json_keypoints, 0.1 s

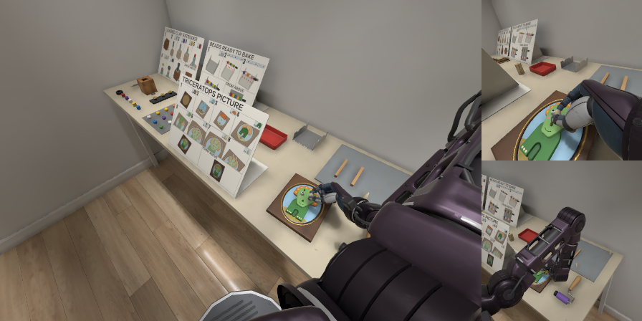R 288 -373 65, 55 47 -69, 65 -76 0, 2, tips 14 29 105, 13 51 105, 6 37 59, -8 34 52, -18 33 47. Base. Camera 120 -39 552, 60 -30 -74, -45 -89 0
{"arm": {"points": [221.4, -429.6, 147.0, 280.5, -364.3, 64.8, 294.9, -381.2, 64.8], "thumb": [14.0, 28.9, 104.5], "index": [13.4, 50.6, 105.1], "middle": [5.7, 36.9, 58.6], "ring": [-7.9, 33.8, 51.9], "little": [-17.9, 33.0, 47.0]}, "base": [0.0, 0.0, 0.000]}

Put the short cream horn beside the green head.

{"arm": {"points": [228.2, -416.6, 141.0, 287.4, -351.3, 59.0, 300.6, -366.3, 59.0], "thumb": [13.0, 32.0, 103.5], "index": [14.0, 48.4, 104.6], "middle": [5.6, 36.9, 58.5], "ring": [-8.0, 33.9, 51.8], "little": [-17.6, 32.9, 47.4]}, "base": [0.0, -0.1, 0.000]}
